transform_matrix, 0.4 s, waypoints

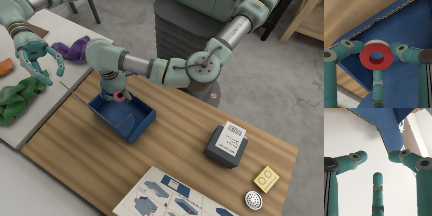R 660 -173 277, 28 90 -32, -41 42 81, 40, tips 0 -28 146, 24 14 146, -24 14 146. L 532 -49 105, -1 1 -100, 3 100 1, 48, tips 0 30 146, 29 -17 146, -29 -17 146. Base. Camera 711 298 731, -33 -26 -90, -60 80 -1
right matrix: -0.867 -0.408 0.285 0.660 0.100 0.417 0.903 -0.173 -0.488 0.812 -0.321 0.277; gripper: 0.040; thumb: 0.000 -0.028 0.146; index: 0.024 0.014 0.146; middle: -0.024 0.014 0.146
left matrix: -0.999 0.034 -0.007 0.532 0.033 0.999 0.006 -0.049 0.007 0.006 -1.000 0.105; gripper: 0.048; thumb: 0.000 0.030 0.146; index: 0.029 -0.017 0.146; middle: -0.029 -0.017 0.146
base: 0.000 0.000 0.000

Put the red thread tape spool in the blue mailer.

right matrix: -0.867 -0.409 0.284 0.660 0.099 0.419 0.903 -0.172 -0.488 0.811 -0.323 0.277; gripper: 0.039; middle: -0.025 0.014 0.146
left matrix: -0.999 0.034 0.000 0.557 0.034 0.999 0.000 -0.090 0.000 0.000 -1.000 0.057; gripper: 0.034; thumb: 0.000 0.020 0.143; index: 0.017 -0.010 0.142; middle: -0.017 -0.009 0.142
